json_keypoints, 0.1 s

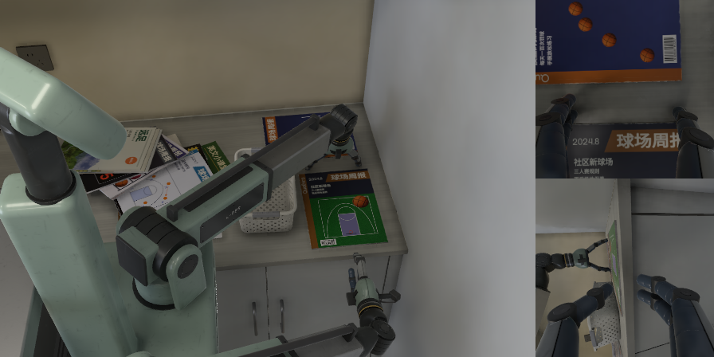R 504 305 6, 0 97 -23, 0 -23 -97, 32, tips 0 -25 146, 12 24 147, -12 24 147. L 503 667 18, -1 29 -96, 100 -8 -3, 126, tips 0 75 145, 12 -74 147, -12 -74 147. Camera 222 -626 1341, 5 69 -73, 100 -9 -2
{"right": {"points": [504.0, 188.3, 33.1, 504.3, 311.1, 31.3, 504.3, 299.3, -19.3], "thumb": [0.0, -24.9, 145.6], "index": [11.5, 24.2, 146.7], "middle": [-11.5, 24.2, 146.7]}, "left": {"points": [503.6, 631.6, 133.2, 575.6, 661.2, 16.3, 430.0, 672.2, 20.6], "thumb": [0.0, 75.1, 145.4], "index": [11.5, -74.1, 146.5], "middle": [-11.5, -74.1, 146.5]}}

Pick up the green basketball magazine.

{"right": {"points": [504.0, 188.3, 33.1, 504.3, 311.1, 31.5, 504.3, 299.2, -19.6], "thumb": [0.0, -25.4, 145.6], "index": [11.5, 24.5, 146.8], "middle": [-11.5, 24.5, 146.8]}, "left": {"points": [503.4, 603.9, 129.4, 575.5, 632.9, 12.4, 429.8, 643.9, 16.6]}}
